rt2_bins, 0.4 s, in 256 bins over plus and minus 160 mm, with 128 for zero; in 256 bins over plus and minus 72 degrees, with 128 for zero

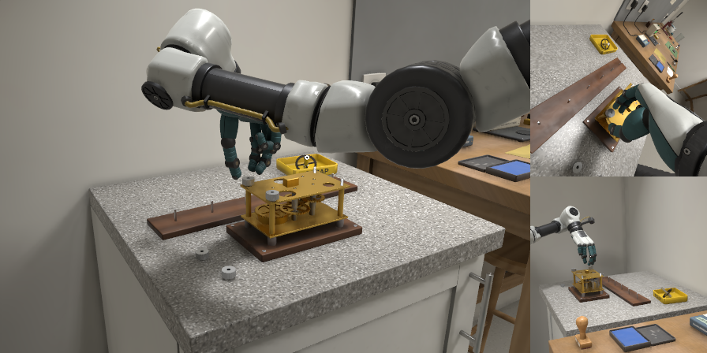R 572 -316 994, 0 1 -100, -24 -97 -1, 28, tips 15 25 124, 24 69 126, 7 68 126, -10 40 66, -22 39 60. Base. Camera 200 306 1227, 45 -83 -32, -88 -48 0

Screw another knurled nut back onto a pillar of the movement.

0 117 159 129 128 128 193 179 128 128 128 128 128 128 128 128 128 128 128 128 128 128 128 128 128 128
